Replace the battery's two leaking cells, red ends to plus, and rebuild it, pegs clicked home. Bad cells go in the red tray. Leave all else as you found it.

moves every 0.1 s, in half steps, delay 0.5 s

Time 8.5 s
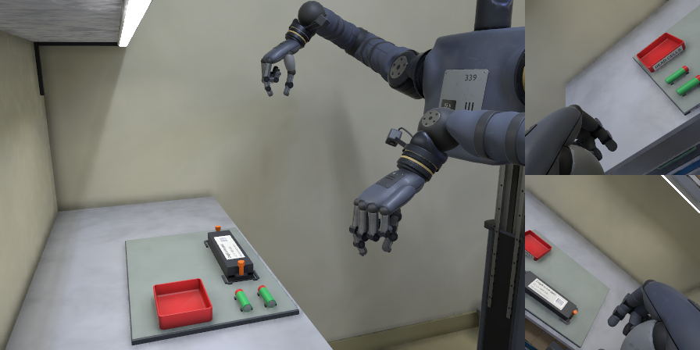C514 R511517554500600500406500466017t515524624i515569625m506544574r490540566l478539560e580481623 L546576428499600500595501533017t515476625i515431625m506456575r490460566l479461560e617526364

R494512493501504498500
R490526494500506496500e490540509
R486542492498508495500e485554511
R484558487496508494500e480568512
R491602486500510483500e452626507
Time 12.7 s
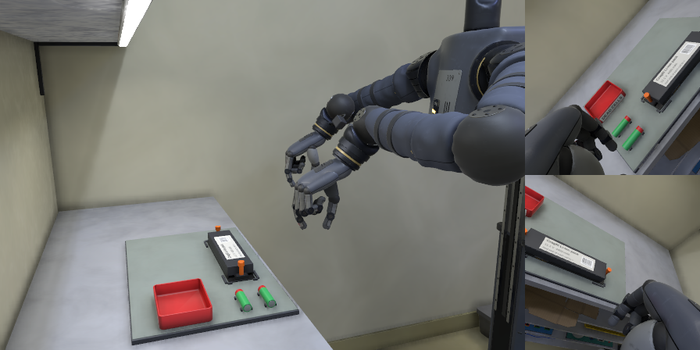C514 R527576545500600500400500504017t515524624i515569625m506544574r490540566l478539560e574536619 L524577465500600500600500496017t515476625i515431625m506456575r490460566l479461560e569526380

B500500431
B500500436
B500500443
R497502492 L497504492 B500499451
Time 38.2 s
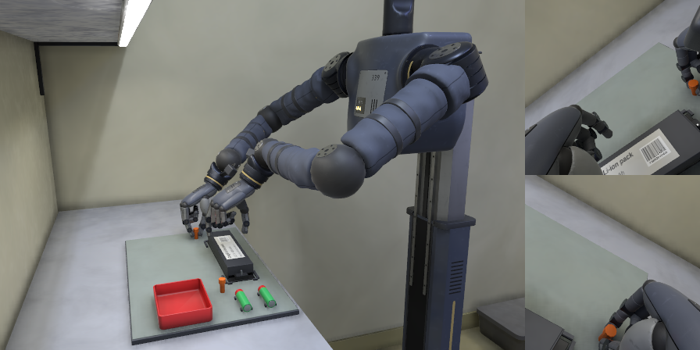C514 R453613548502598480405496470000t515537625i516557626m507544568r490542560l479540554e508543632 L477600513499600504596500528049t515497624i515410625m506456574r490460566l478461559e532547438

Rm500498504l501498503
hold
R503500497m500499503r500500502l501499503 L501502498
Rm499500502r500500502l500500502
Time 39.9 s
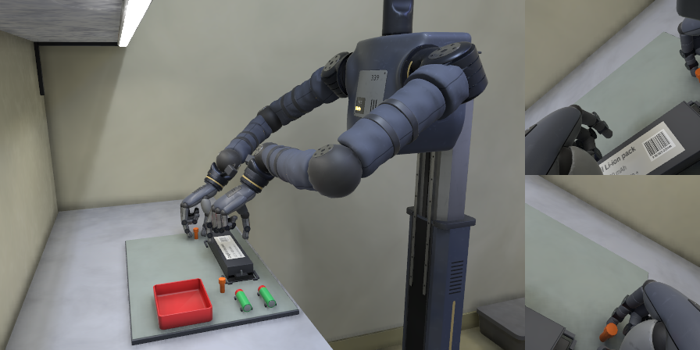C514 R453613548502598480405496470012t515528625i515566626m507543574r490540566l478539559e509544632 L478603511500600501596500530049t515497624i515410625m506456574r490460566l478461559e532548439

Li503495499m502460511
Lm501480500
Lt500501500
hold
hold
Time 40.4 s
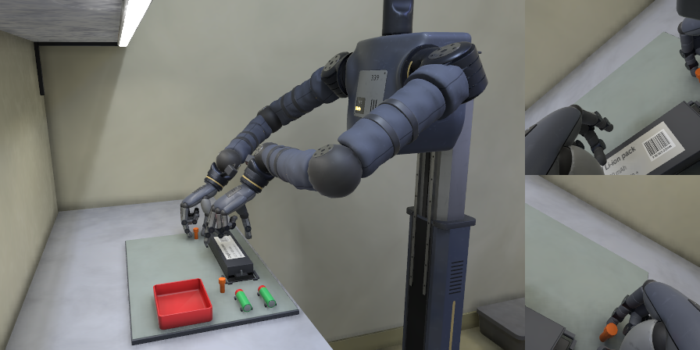C514 R453613548502598480405496470012t515528625i515566626m507543574r490540566l478539559e509544632 L478603511500600501596500530073t515507624i521399625m504438614r490460566l478461559e532548439

L501518496t500493502i500502501m500503500
L503534497t500488501i500511501m500512500
L503538497i500511501m500513500
L503534499498498499500t500490500i500512500m500511500
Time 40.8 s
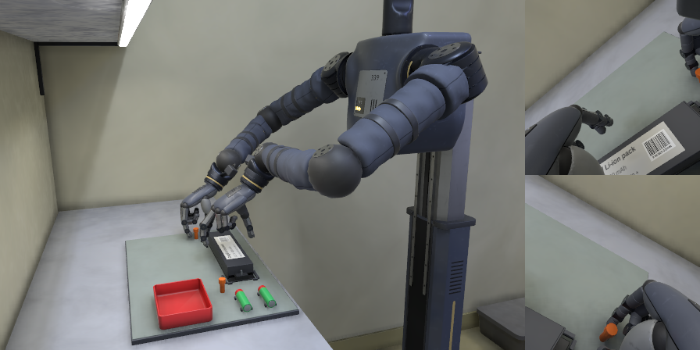C514 R453613548502598480405496470012t515528625i515566626m507543574r490540566l478539559e509544632 L478603511500600501596500530096t515512623i524394624m506395625r490460566l478461559e532548439

L501520498t500496500i500502500m500502500
L501508498500500500500t500497500i500502500m500503500
L501502496t500496500i500502500
Lt500490500i500505500m500505500r500500498l500500498
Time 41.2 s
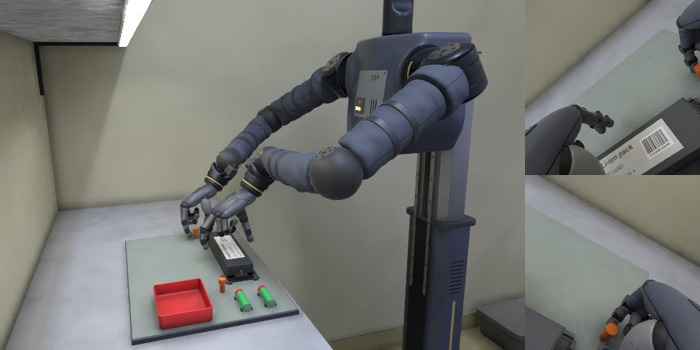C514 R453613548502598480405496470012t515528625i515566626m507543574r490540566l478539559e509544632 L478606511500600501596500530093t515506625i523398625m506398625r490460566l478461559e533549439

Lt499500500i500502500m500501500r500501500l501500500
Lt500497500i500503500m500504500r500500501
Lt500496500i500504500m500505500r500500501l500500501
Lt500496500i500505500
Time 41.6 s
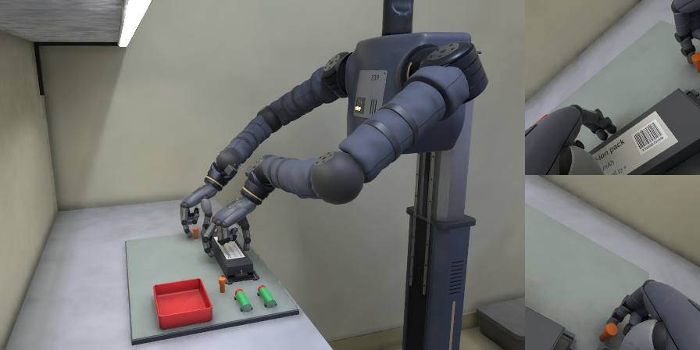C514 R453613548502598480405496470012t515528625i515566626m507543574r490540566l478539559e509544632 L478610511500600500595500530075t515498624i523407626m506408625r490460566l478461559e534551441

Lt500496500i500505500m500505500
Lt500496500i500505500m500505500
Lt500501500i500505500m501500500
Lt500499500i500501500m500501500
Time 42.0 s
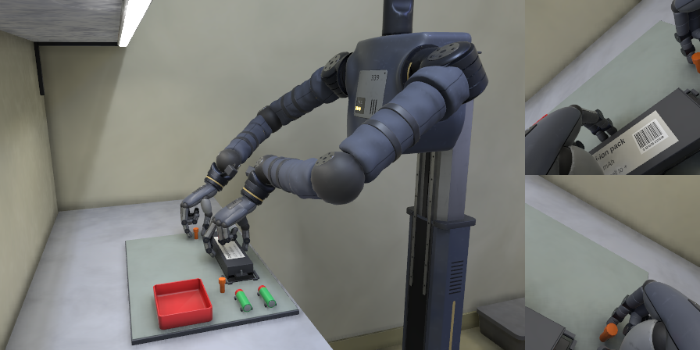C514 R453613548502598480405496470012t515528625i515566626m507543574r490540566l478539559e509544632 L478610511500600500595500530067t515493624i523411625m506411625r490460566l479461559e534551440

Lt500493500i500502500m500503500r500500499l501500499
Lt501486499i500505500m500507499r500500497l501500497
Lt501485499i500506500m500507499
Lt501485498i500508499m500508498r500500497l501500497
L501502498r500500497l501499497
Li499508499
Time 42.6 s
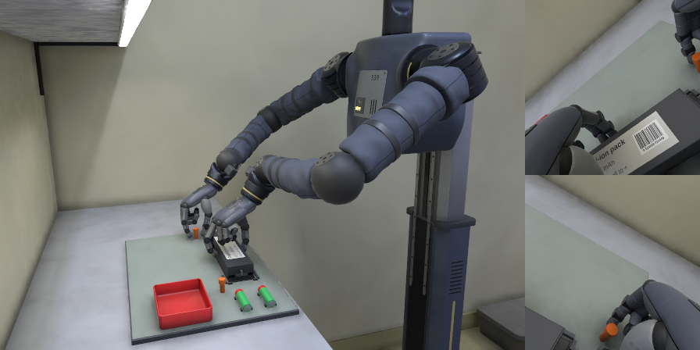C514 R453613548502598480405496470012t515528625i515566626m507543574r490540566l478539559e509544632 L478610511500600500595500530058t515490625i523417626m507417625r490460566l478461559e534551440

Lr500500497l500500498
Lr500500497l500500498
hold
hold
Lr499499498l500499499
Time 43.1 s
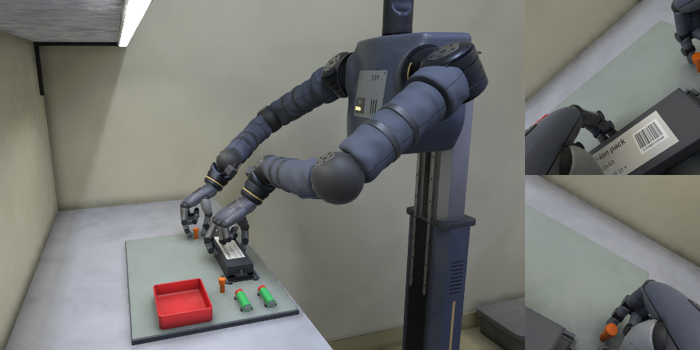C514 R453613548502598480405496470012t515528625i515566626m507543574r490540566l478539559e509544632 L478610511500600500595500530055t515488624i524418625m507418625r490460561l479461555e534551440

L503500499
hold
Lr500499499l500499499
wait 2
R503478499 L501498498r500498499
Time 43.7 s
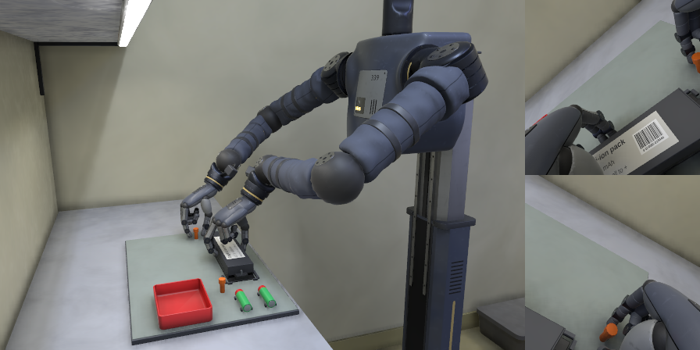C514 R453613548502598480405496470012t515528625i515566626m507543574r490540566l478539559e509544632 L478610511500600500595500530055t515488624i523418625m507418625r490460558l479460552e534551440

R503454499 L501496498
R503440508 L501492498
R506436517 L501490498e484490519
R507436537506500500500 L501486498
R510440556513500501500 L501484498
R514448572514500501500 L501480496
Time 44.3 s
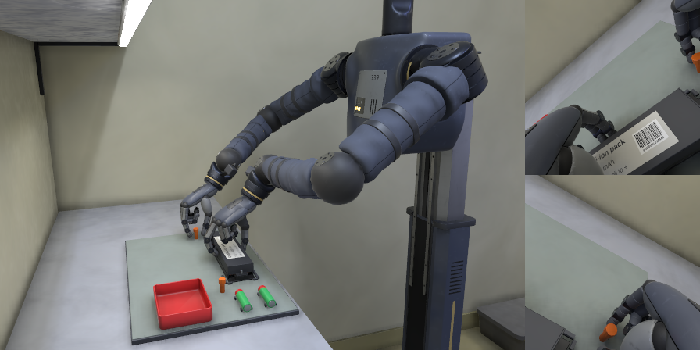C514 R453612548502598480405496470012t515528625i515566626m507543574r490540566l478539559e508543633 L478610511500600500595500530055t515488624i523418625m507418625r490458556l478459551e534551440

R517456582517500500500 L503478497
R516460584517500500500 L503480497
R514464577514500501500 L501482498
R512474561513500501500 L499490497
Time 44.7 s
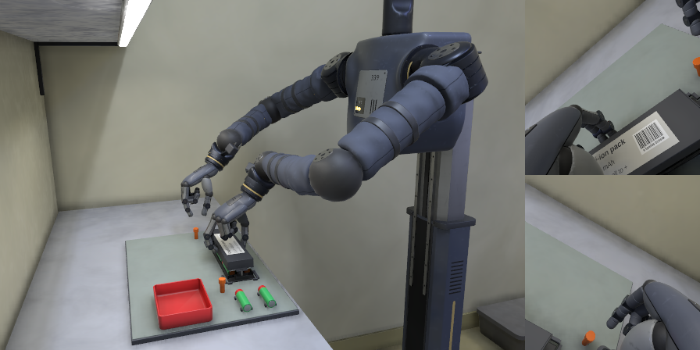C514 R454597553502598482405496470012t515528625i515566626m507543574r490540566l478539559e510535638 L478608511500600500595500530055t515488624i523418625m507418625r490457556l478459551e533549440

R508484540509500499500
R504492517
hold
hold
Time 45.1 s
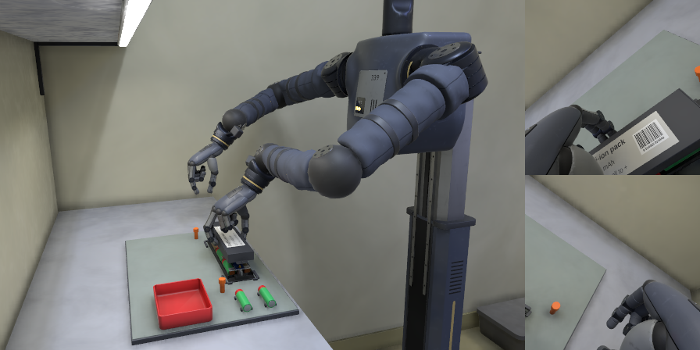C514 R456587571500600493405498470012t515528625i515566626m507543574r490540566l478539559e518523649 L478603511500600500595500530055t515488624i523418625m507418625r490457556l478459551e532548439

hold
hold
Rt500496501i499506501
Rt500484502i499519502
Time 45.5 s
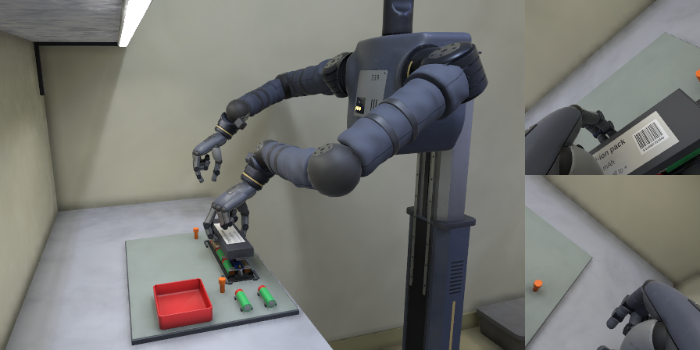C514 R458582581500600500405500470012t515528625i515566626m507543574r490540566l478539559e524516653 L478601511500600500595500530055t515488624i523418625m507418625r490457556l478459551e532547439

Rt500470501i499531500
Rt500466498i500532497
Rt500475496i501521496
hold
L501500496
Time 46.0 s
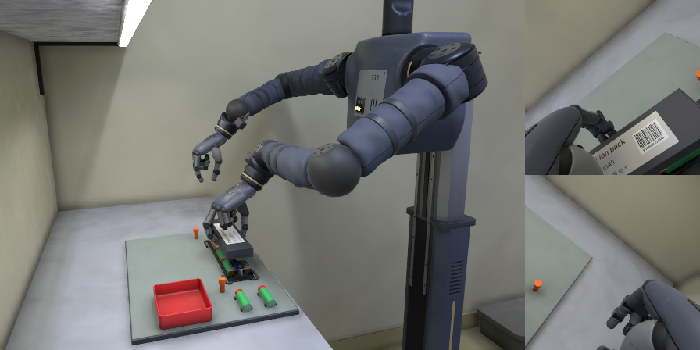C514 R458582581500600500404500470013t515527625i515567626m507543574r490540566l478539559e524516653 L478601511500600500595500530055t515488624i523418625m507418625r490457556l478459551e532547439

hold
Rt500508501i500496501 L497502497
Rt500515501i500489501 L478502491
Rt500515499i500488501 L452502485
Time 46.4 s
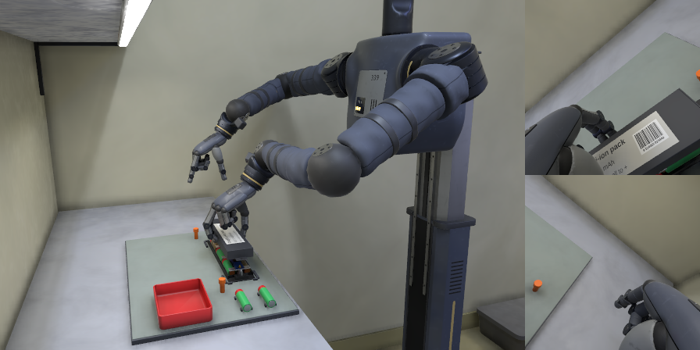C514 R458582581500600500404500470065t515493624i515602625m507544574r490540566l478539559e524516653 L478601511500600500595500530055t515488624i523418625m507418625r490457556l478459551e532547439

Rt500512494i500487495 L425502478e472480532
Rt501512487i500487488 L407502474e467476539
Rt501511485i501487483 L400502471e469478546
Rt501510488i501490487 L398502470e470482555
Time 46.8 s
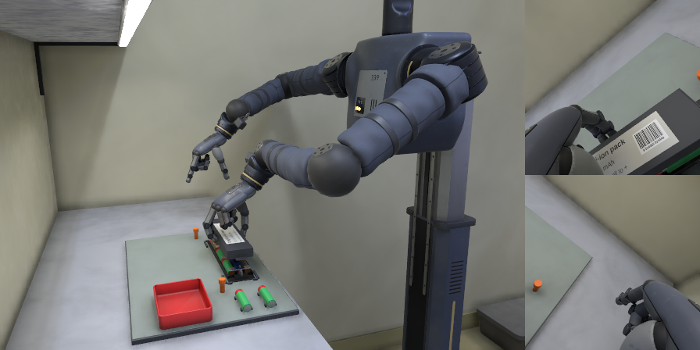C514 R458582581500600500404500470069t515490623i515604624m507544574r490540566l478539559e524516653 L478601511500600500595500530055t515488624i523418625m507418625r490457556l478459551e532547439

Rt501510494i501490494 L396502469e468482565
Rt500504497i500498498r500500499 L400506471e468484575
Rt500503499i500497500r500499500 L407520474e471488588
Rt500499500 L423534478
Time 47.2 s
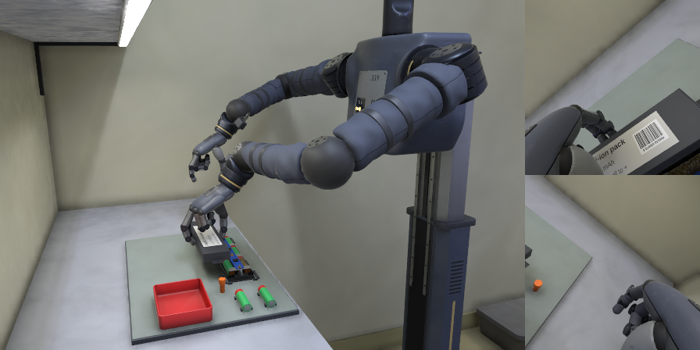C514 R458582581500600500404500470040t515509618i515585620m507544574r490540566l478539559e524516653 L462601507500600500595500530055t515488624i523418625m507418625r490457556l478459551e528544441

Rt500502499i501496499m500500498r500500498l501501499 L457540485
Rt500499500i500499500m499500500r500501500l501500500 L486540492
Rt500502499i500497499r500501499 L501534496
Rt501501501i500500501m500500501r500500501l500500501 L505526498
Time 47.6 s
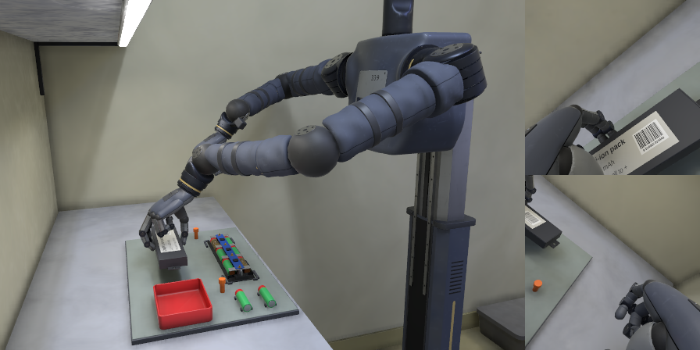C514 R458582581500600500404500470022t517521607i517573608m507544574r490540566l478539559e524516653 L440602501501600500595499530055t515488624i523418625m507418625r490457556l478459551e523540450

Rt500502500i500498500 L505516498
Ri500501501 Lt500488499i500505500m500505500
L503502499t500496500i500502500m500502500
Ri500501500 Lt500501500i500499500m500499500
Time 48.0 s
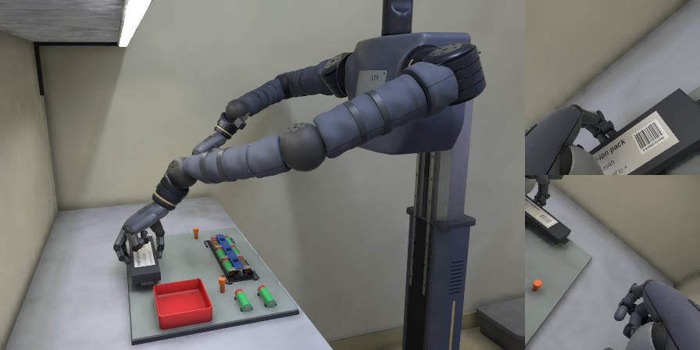C514 R458582582500600500404500470020t516522606i517571607m506544573r490540565l479539559e524516653 L428610498501600500595499530055t515488624i523418625m507418625r490457556l478459551e521541462

Lt500502500i500498500m500498500
Lt500503500i500497500m500497500
Lt500504500i500496500m500496500
Lt500507500i500494500m500494500r500502504l500500503
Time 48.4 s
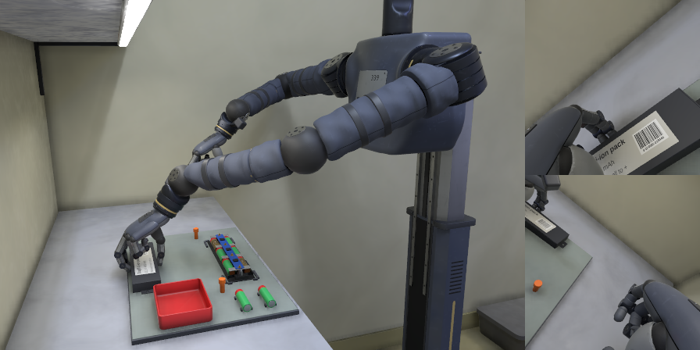C514 R458582581500600500404500470018t517523606i517570607m506544574r490540566l479539560e524516653 L428613498500600500595500530055t515488624i524418625m507418625r490457556l478459551e521542464

Lt500505500r500501504l500501503
Lr500502507l501502506
Lr500500504l500501503
Lr500500503l500500503
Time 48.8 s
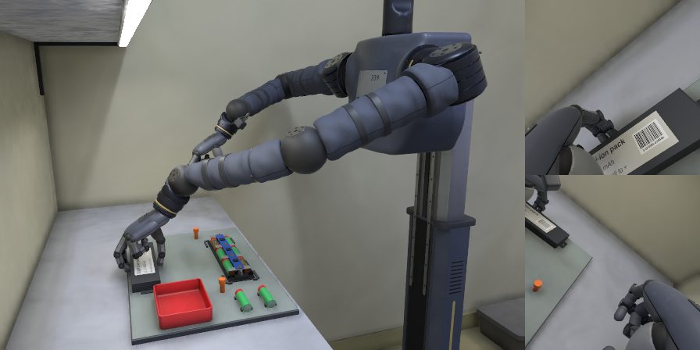C514 R458582581500600500404500470019t516524606i517571608m506544574r490540566l479539560e524516653 L428613498500600500595500530061t515491624i524415625m507415625r490457556l478459551e521542464

Lr500500502l500500502
hold
Lr500500502
Lr500500502l501500501
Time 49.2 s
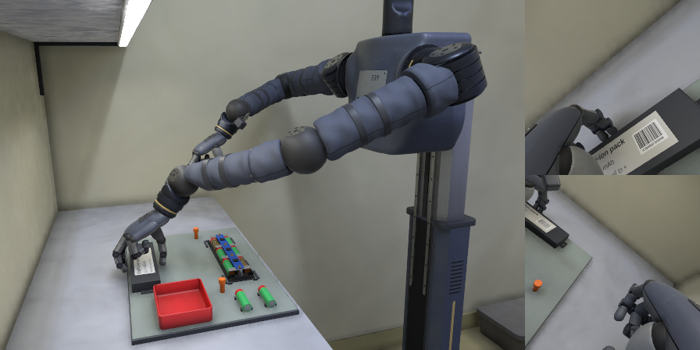C514 R458582581500600500404500470019t516524606i517571608m506544574r490540566l479539560e524516653 L428613498500600500595500530072t515497624i524410625m507410625r490459562l479460556e521542465

R503502493 L503496497r500501501
R508508475 L503478497r500501501
R514516454498500499500 L503458497l500501501
R519526430496498499500 L510444491
R524532413494498498500e467534474 L519440484e496470468
R527532405494500498500e464540466 L539446468
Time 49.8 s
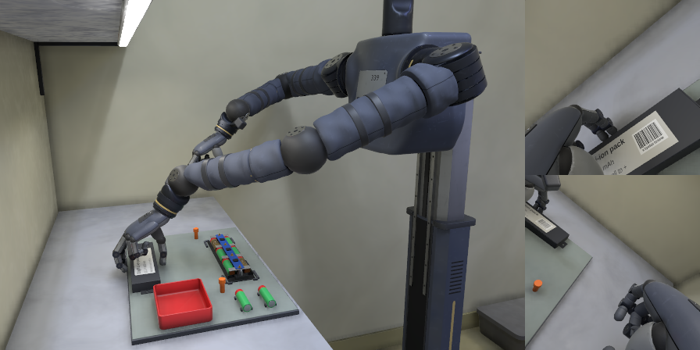C514 R458582581500600500404500470019t516524606i517571608m506544574r490540566l479539560e524516653 L428613498500600500595500530072t515497624i524410625m507410625r490459565l479460559e521542465

R528532403494500498500e465544462 L557458454
R529534402494500498500 L572472445
R526532403494500498500 L580480439
R527532405494500498500 L584486436
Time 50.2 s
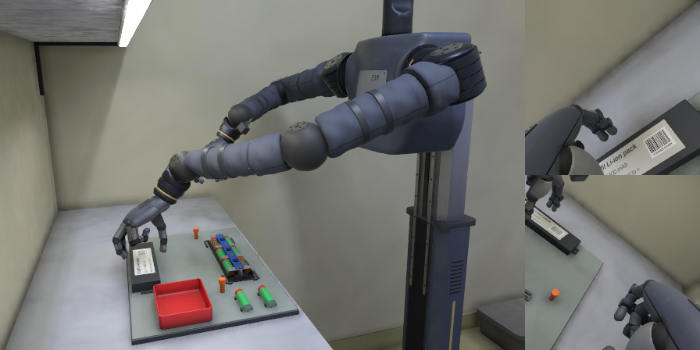C514 R461586570501600497405500470019t516524606i517571608m506544574r490540566l479539560e519521650 L429603497500600500595500530072t515497624i524410625m507410625r490460566l479461560e521540459

R527534405494500498500 L582488436
R527534405492500499500e484544448 L581490438e545490441
R527534405492500499500e488540448 L583488438e546486443
R525532411494500498500e495538448 L584488436e550486445
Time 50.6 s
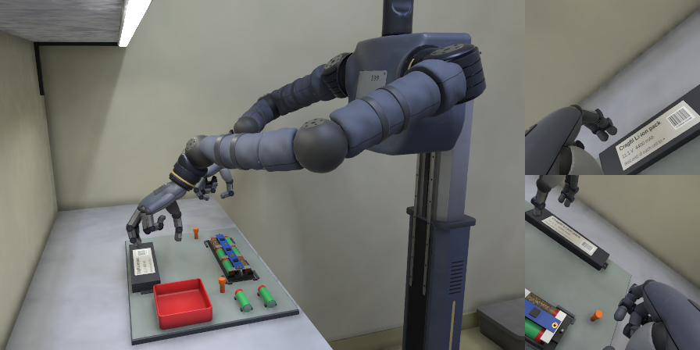C514 R467593549503600493405500470019t516524606i517571608m506544574r490540566l479539560e508534638 L442594488499600500595501530072t515497624i524410625m507410625r490460566l479461560e526536440

R524532419494500498500e501536455 L582488436e553486448
R518530438e505526472 L582488436e556484451
R511526461e506514490 L581488438
R506516481 L581488438
